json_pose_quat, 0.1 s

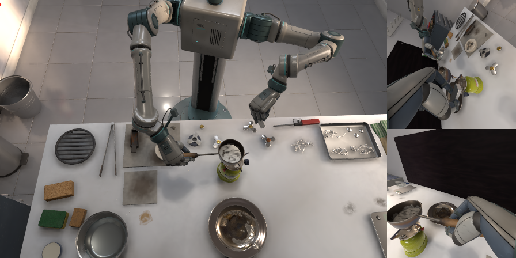R 679 53 1012, -24 55 -80, 89 46 6, 0, tips 15 40 121, 21 57 121, 5 43 121, -12 47 120, -28 50 106. L 476 274 1039, 30 30 -91, -60 80 6, 0, tips 15 -33 121, 16 -62 122, 7 -32 70, -8 -29 64, -17 -30 56. Camera 1012 108 1879, -46 -7 -89, -23 97 4
{"right": {"position": [0.679, 0.053, 1.012], "rotation": [0.256, -0.486, -0.814, -0.187], "gripper": 0.000, "thumb": [0.015, 0.040, 0.121], "index": [0.021, 0.057, 0.121], "middle": [0.005, 0.043, 0.121], "ring": [-0.012, 0.047, 0.120], "little": [-0.028, 0.050, 0.106]}, "left": {"position": [0.476, 0.274, 1.039], "rotation": [0.193, -0.304, 0.928, 0.097], "gripper": 0.000, "thumb": [0.015, -0.033, 0.121], "index": [0.016, -0.062, 0.122], "middle": [0.007, -0.032, 0.070], "ring": [-0.008, -0.029, 0.064], "little": [-0.017, -0.030, 0.056]}}

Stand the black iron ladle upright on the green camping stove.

{"right": {"position": [0.672, 0.076, 1.007], "rotation": [0.263, -0.474, -0.819, -0.188], "thumb": [0.022, 0.073, 0.100], "index": [0.020, 0.035, 0.112], "middle": [0.005, 0.035, 0.116], "little": [-0.028, 0.049, 0.106]}, "left": {"position": [0.476, 0.274, 1.040], "rotation": [0.193, -0.303, 0.928, 0.097], "thumb": [0.016, -0.047, 0.115], "index": [0.019, -0.047, 0.118], "ring": [-0.009, -0.029, 0.063], "little": [-0.016, -0.030, 0.058]}}
